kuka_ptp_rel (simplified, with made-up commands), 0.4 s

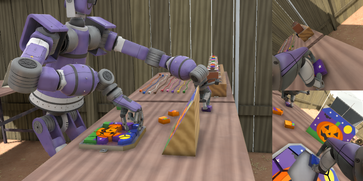R joints 78 59 -86 128 28 -61 64, 420 -140 884, 0 0 -100, 95 31 0, 21, tips 14 22 124, 15 70 126, 7 45 63, -10 43 56. L joints 84 28 -73 54 37 -98 121, 581 331 851, 0 0 -100, 10 -99 0, 25, tips 17 -19 107, 17 -74 108, 6 -44 71, -10 -40 63. Torso joints 470. Base. Camera 976 -1073 1252, -49 85 -20, 87 49 -6

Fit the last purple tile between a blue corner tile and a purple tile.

R: PTP_REL {A1 0.84, A2 0.53, A3 0.70, A4 0.94, A5 1.52, A6 -0.78, A7 -0.57}
R: GRIP(23.0)
R: SET_thumb({thumb_x -0.1, thumb_y -0.5, thumb_z 0.0})
R: SET_index({index_x 0.0, index_y 2.5, index_z 0.0})
R: SET_middle({middle_x 0.0, middle_y -0.5, middle_z 7.7})
R: SET_ring({ring_x 0.0, ring_y -3.3, ring_z 8.6})
L: GRIP(10.0)
L: SET_thumb({thumb_x -0.1, thumb_y -1.7, thumb_z 0.3})
L: SET_index({index_x 0.2, index_y 1.3, index_z 0.9})
L: SET_middle({middle_x 0.0, middle_y -0.1, middle_z -4.6})
L: SET_ring({ring_x 0.0, ring_y -0.1, ring_z -4.5})
